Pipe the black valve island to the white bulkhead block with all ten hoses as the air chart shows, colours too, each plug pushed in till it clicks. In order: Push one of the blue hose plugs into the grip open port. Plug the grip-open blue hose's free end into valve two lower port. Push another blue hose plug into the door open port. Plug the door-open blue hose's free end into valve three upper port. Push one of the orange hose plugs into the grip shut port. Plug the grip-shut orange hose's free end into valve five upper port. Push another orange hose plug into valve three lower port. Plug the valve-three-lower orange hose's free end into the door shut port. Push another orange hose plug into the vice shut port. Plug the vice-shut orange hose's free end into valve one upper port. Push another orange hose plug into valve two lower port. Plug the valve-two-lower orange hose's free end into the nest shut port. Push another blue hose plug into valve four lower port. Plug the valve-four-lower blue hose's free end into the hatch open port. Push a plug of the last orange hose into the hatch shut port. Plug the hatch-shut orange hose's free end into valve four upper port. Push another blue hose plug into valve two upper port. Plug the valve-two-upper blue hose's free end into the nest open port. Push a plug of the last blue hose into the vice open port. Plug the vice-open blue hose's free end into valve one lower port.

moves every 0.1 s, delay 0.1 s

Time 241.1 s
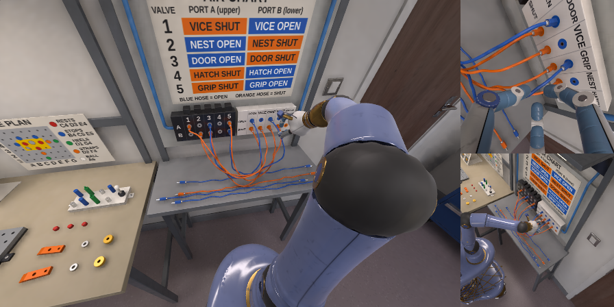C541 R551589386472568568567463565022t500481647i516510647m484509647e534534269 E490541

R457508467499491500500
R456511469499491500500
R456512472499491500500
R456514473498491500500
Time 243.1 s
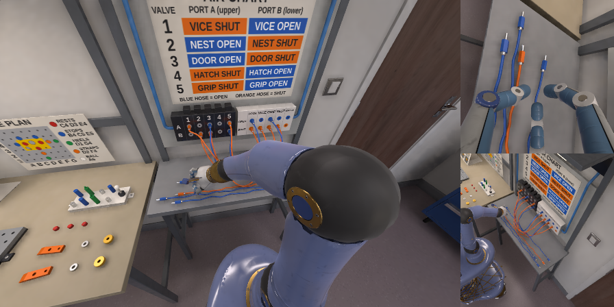C541 R458634356441572536515466593022t500480647i516510647m484509647e522537282 E490541

R483524529501493501500
R494517526501494501500
R502511521500496500500
R504505513500498500500
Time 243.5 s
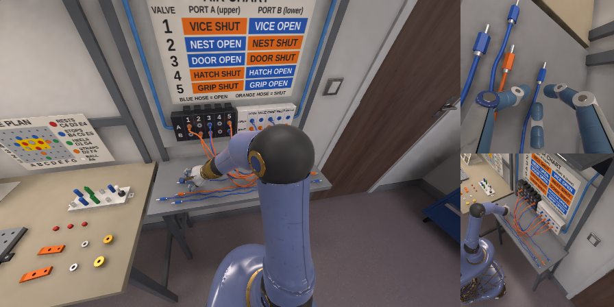C541 R451644366438572530505466594022t500480647i516510647m484509647e517542297 E490541

hold
hold
hold
R495501502t500501500
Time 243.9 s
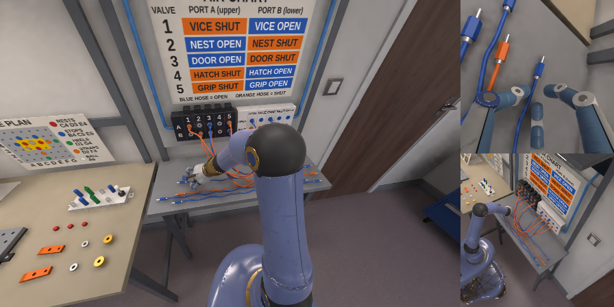C541 R452645368438572530505466594022t500480647i516510647m484509647e517543298 E490541

R490502504500501500500
R487505505
R487507504500501500500
R490508503
